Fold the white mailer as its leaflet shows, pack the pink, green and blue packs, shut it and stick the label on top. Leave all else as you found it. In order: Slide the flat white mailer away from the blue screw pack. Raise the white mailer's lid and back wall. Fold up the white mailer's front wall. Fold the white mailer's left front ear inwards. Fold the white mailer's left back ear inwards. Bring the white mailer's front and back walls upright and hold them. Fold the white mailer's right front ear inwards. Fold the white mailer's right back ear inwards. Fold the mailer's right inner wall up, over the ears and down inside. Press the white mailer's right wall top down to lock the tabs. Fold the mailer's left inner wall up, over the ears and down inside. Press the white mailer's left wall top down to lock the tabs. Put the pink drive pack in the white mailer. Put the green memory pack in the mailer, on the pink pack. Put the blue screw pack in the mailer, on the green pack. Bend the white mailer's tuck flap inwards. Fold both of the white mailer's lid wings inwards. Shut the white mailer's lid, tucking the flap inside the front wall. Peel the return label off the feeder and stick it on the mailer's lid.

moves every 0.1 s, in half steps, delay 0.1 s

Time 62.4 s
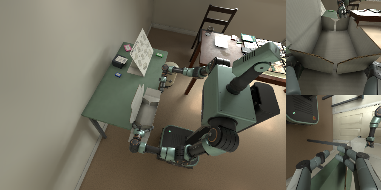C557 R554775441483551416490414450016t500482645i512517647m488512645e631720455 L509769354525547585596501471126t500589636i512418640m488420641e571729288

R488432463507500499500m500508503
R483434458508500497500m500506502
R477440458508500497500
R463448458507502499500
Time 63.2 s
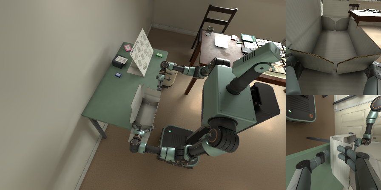C557 R542752426483560422487420441020t500482645i512517647m488520648e629721453 L509769354525547585596501471126t500589636i512418640m488420642e571729288

R435488472503506500500m500499499
R433494474501506499500
R435498475501508499500
R442502479
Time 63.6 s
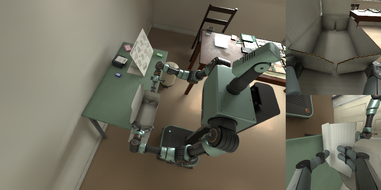C557 R528749420480561423484421441019t500482645i512517647m488518646e616725444 L509769354525547585596501471126t500589636i512418640m488420642e571729288

R453502482501504501500
R474500489
Rm500500501
hold
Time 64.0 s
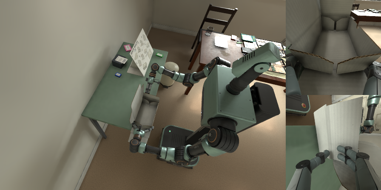C557 R518750417478561424482421441019t500482645i512517647m488518646e607726439 L509769354525547585596501471126t500589636i512418640m488420642e571730288

hold
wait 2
R500500500
Rm500501500
hold
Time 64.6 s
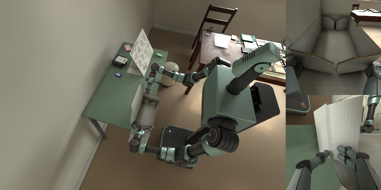C557 R518750417477562424482421441019t500482645i512517647m488517647e607726439 L509769354525547585596501471126t500589636i512418640m488420642e571730288

R501500499
Rm500501500
Rt500498500i500502500m500503500
R499502493497500500500t500490500i500510500m500512500
R496504484493500501500t500482500i500518500m500522499
R494504480492500503500t500484500i500517500m500525499
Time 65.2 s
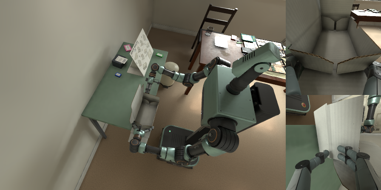C557 R518750417477561424482421442024t500479645i512519647m488520646e607726438 L509769354525547585596501471126t500589636i512418640m488420642e571730288

R494504480492500503500i500512500m500522499
R494506477499500501500i500509500m500516499
R494506477507500499500t500498500
R496504479517500494500i500507500m500498500
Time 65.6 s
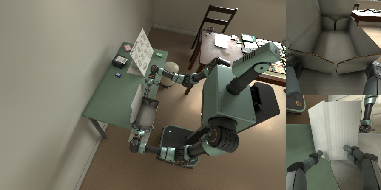C557 R517751413476557421484418445059t500464645i512534646m488544645e606727436 L509769354525547585596501471126t500589636i512418640m488420642e571730288

R494502480527500493500m500491501
R494504480534500491500i500504501m500490502
R496504482535500490500i500503501m500493501
R497506483534500488500
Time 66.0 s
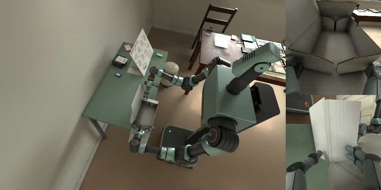C557 R515753410480570432480429432060t500463645i512538646m488540646e602728428 L509769354525547585596501471126t500589636i512418640m488420642e571729288

R497508486532502490500i500501501m500497500
R499506490523500494500i500497500
hold
Rm500499501
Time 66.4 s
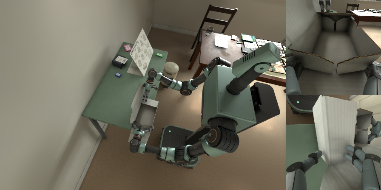C557 R515754407484584448476446420059t500463645i512540647m488536646e598728418 L509769354525547585596501471126t500589636i512418640m488420642e571730288

R501502499501500499500i500498500
hold
R501500499
Lt500486507i500515506m500518506
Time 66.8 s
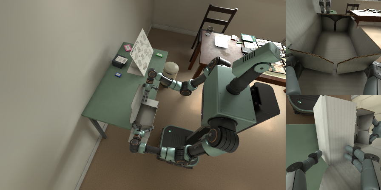C557 R515754407485585449476447419057t500463645i512537647m488536647e597728417 L509769354525547585596501471126t500589636i512418640m488420642e571730288

R501502499501500499500 Lt500494503i500507503m500508503
R501504499504500499500 Lt500501500i500499500m500499500
R500508494507500499500 Lt500502499i500498499m500498499
R499512493511500497500 Lt500502498i500498499m500498499
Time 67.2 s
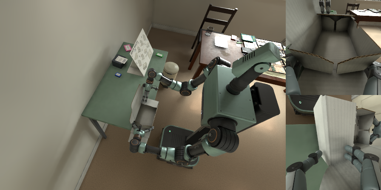C557 R515755407485585450476448418057t500463645i512537647m488536647e597728417 L509769354525547585596501471126t500590636i512417639m488419641e571730288

R500518492516500496500m500500499 Lm500499499
R500522492517500494500m500501500
R500526494516500496500 L500494500
R500532497514500497500 L500488500
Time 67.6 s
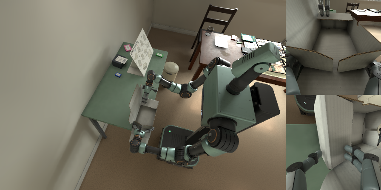C557 R514759406488590458474456414057t500463645i512537647m488536646e596728411 L509770354526547584596500471126t500592634i512413638m488417640e571730288

R500536497508500497500 L501488501i500502500
R501534499507500499500m500499500
R501522499 Li500502501
R503510500
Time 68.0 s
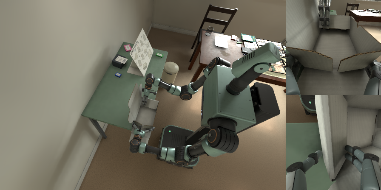C557 R514766405489593465473463411058t500463645i512537647m488537647e596728407 L509769354526547584596500471126t500593633i512414637m488417640e571730288

Lt500499501
Li500502501
hold
Ri500499499
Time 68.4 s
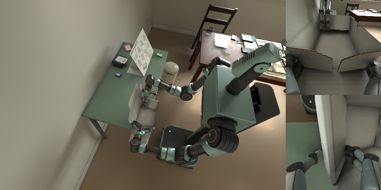C557 R514767405489593465473464411058t500463645i512537647m488537647e596728406 L509769354526547584596500471126t500593633i512414637m488417640e571730288

Rm500498500 L501498499t500498502
Li500502502
L503496500
hold
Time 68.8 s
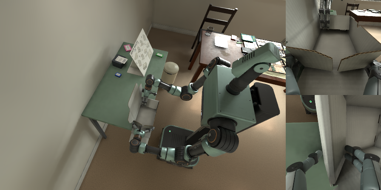C557 R514767405489593465473464411057t500463645i512536646m488536647e596728406 L509769354526547584596500471126t500593634i512414638m488417640e571730288

Ri500500501 L503498500t500498501i500503501
hold
R503500500501500499500t500505500m500499500 Lt500498501
R501500501501498499500m500499500 L503500500t500498501
R503502503503494500500t500505500m500499500 L503502500
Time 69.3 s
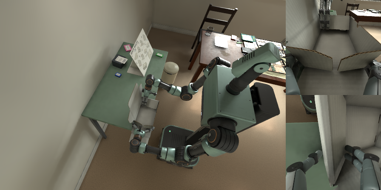C557 R514767405490593466473464411056t500463646i512537647m488536647e596728406 L509769354526547584596500471126t500592634i512415638m488417640e571730288

R503502506504496499500t500502500i500498500m500498500 L503502500t500498501
R504502504t500510497i500490498m500490498 L501502501
R503502506504500499500t500520494i500483497m500483497 L501502501
R503502506t500523493i500481496m500481496
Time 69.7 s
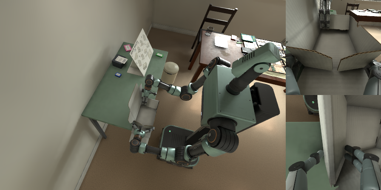C557 R514768406491594467475466409050t500468645i512535647m488535646e595728406 L509770354526547584596500471126t500592634i512415638m488417640e571730288

R501500504503500500500 L501500499
R503500503503500500500t500520493i500485496m500484496 Li500503502
R503500500503500500500t500517494i500487497m500486497
R503498503i500487497 Lt500497501
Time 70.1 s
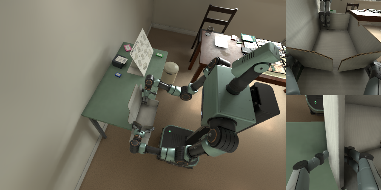C557 R515769408492595470475469408022t500482642i512521644m488521644e596728406 L509770354526547584596500471126t500593633i512414638m488417640e571730288

R503498506497500500500t500517494i500487497m500486496
R503498508493500501500t500518493i500486496m500485495
R504500510492500503500t500518493i500485495 Lt500497502
R504500510490500504500 Lt500498502
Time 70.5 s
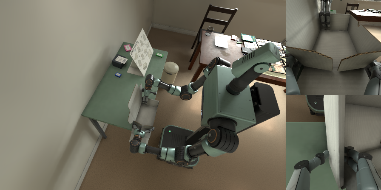C557 R515769408492595469475468409021t500483643i512521645m488521645e596728408 L509770354526547584596500471126t500592633i512414638m488417640e571730288

R504498507490500504500
R504498507489500503500
R503498506489500503500i500483494m500483494 Lt500499501
R501498504489500503500
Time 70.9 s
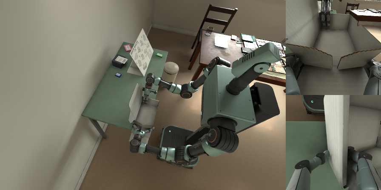C557 R516769410490592462476461411020t500484643i512521645m488521645e598728412 L509770354526547584596500471126t500591634i512415638m488417640e571730288

R503498503489500503500t500516493i500483494m500482494
R503498503489500503500 Lt500499500i500501501
R503498503490500504500 Lt500499500
R504498501492500503500t500517493 Lt500501500
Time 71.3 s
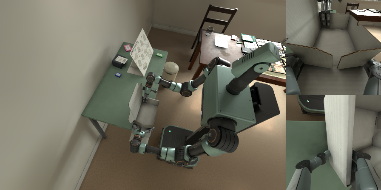C557 R515769411488589455477454415014t500486642i512517645m488517645e599729417 L509770354526547584596500471126t500591634i512415639m488417640e571730288

R503498500 Lt500501500i500501500
hold
Ri500485494m500484494
hold
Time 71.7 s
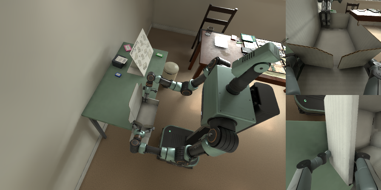C557 R516769411487587452477450416012t500487643i512516645m488516645e600729418 L509770354526547584596500471126t500593634i512416639m488417640e571730288

Li500499500
hold
hold
hold
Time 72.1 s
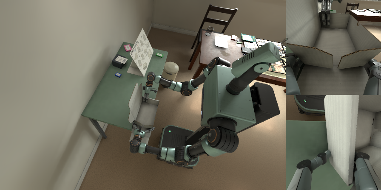C557 R516769411487587452477450416011t500487643i512515645m488515645e600729418 L509770354526547584596500471126t500592634i512415638m488417640e571730288

Rt500517493i500486495
hold
hold
hold
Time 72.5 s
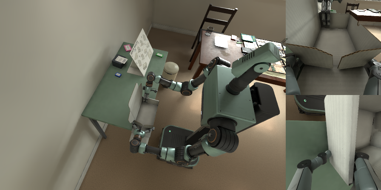C557 R516769411487587452477450416009t500488643i512514645m488514645e600729418 L509770354526547584596500471126t500592634i512414638m488417640e571730288

Rt500518492i500486495m500485495
hold
Lt500499500
Rt500519491i500485494m500485493
R501498499500500500500t500515493i500489495m500488495
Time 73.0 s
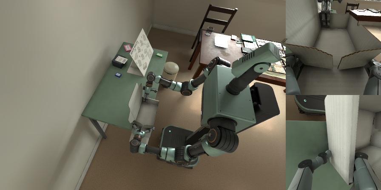C557 R516769411487587452477450416008t500488644i512513645m488513645e600729418 L509770354526547584596500471126t500592634i512414638m488417640e571730288

R501500496514500497500t500505498i500496499m500496499
R500502494525500494500t500498500i500501500m500501500 Li500501500
R501500493520500494500t500497500i500503500m500503500
Rt500497500i500504500m500504500 Li500501500
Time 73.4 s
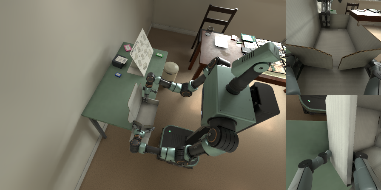C557 R515769411489591461476459412008t500488644i512513645m488513645e598729413 L509770354526547584596500471126t500592633i512414638m488417640e571730288

Rt500498500
Ri500501500m500501500
R501498501 Lt500499501
hold
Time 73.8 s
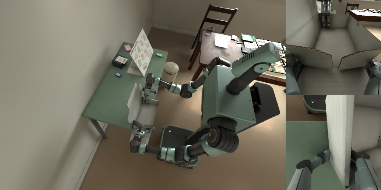C557 R516770410490593463476462411015t500485644i512516645m488516645e598728412 L509770354526547584596500471126t500593633i512414638m488417640e571730288

hold
Rt500498501i500501501m500501501
hold
Rt500498501
R503496500t500497500i500501500m500501500 Li500501501
Rt500497500i500501500m500502500 Lt500498501i500502501
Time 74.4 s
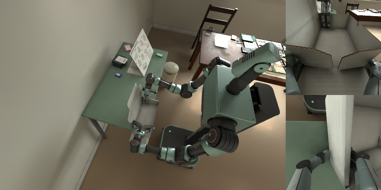C557 R515770410490593463476462411018t500483645i512517646m488517646e597728412 L509770354526547584596500471126t500592633i512414638m488417640e571730288

R503498500i500502500
hold
R501486501t500499501 Lt500499501
R501462501
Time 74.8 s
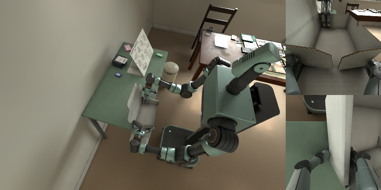C557 R516769410490593463476462411022t500480645i512519646m488519646e598728412 L509770354526547584596500471126t500592634i512415638m488417640e571730288

R501442501
R503434500
R503436503497500500500
R504446510493500501500
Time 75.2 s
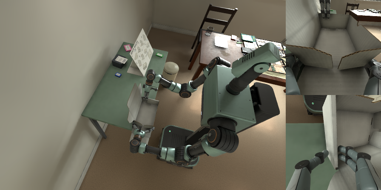C557 R516757411490592463476462411023t500479646i512519646m488519646e595728412 L509770354526547584596500471126t500592634i512415638m488417640e571730288

R504462513492498503500
hold
R504496501497500500500
hold
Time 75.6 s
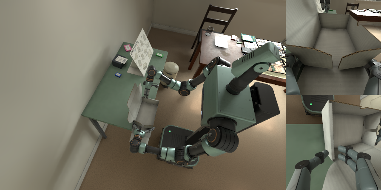C557 R516751412489591459477458412023t500479646i512519646m488519646e594727417 L509770354526547584596500471126t500592634i512415638m488417640e571730288

hold
R500500500t500506500i500496501m500496501
R500502500
R501502501t500506499i500496500m500495500
